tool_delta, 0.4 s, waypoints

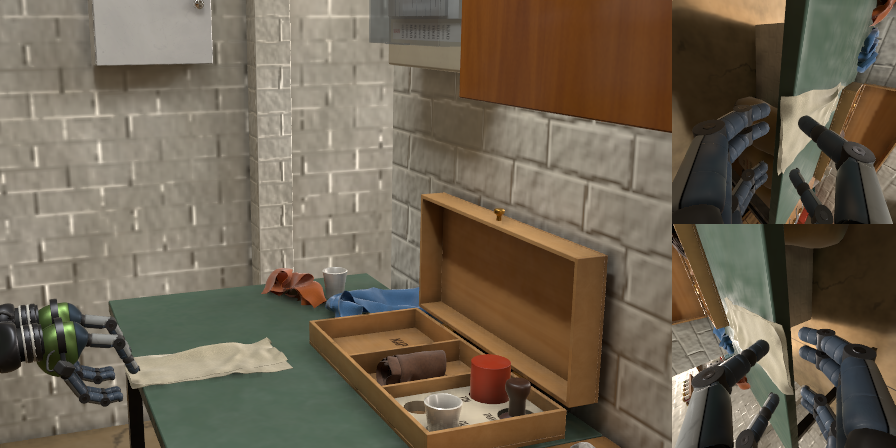R -353 575 1353, 73 61 32, -57 79 -22, 32, tips 0 -25 145, 12 24 146, -12 24 147. L -387 574 1440, 75 61 25, 57 -79 22, 31, tips 0 25 146, 12 -24 147, -12 -24 147. Base. Camera 586, 0 23 97, 100 0 0

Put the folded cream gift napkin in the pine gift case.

R500495523500500500501t500500500i500500500m500501500 L501505524500500500501t500500500i500500500m500500500 B500500500
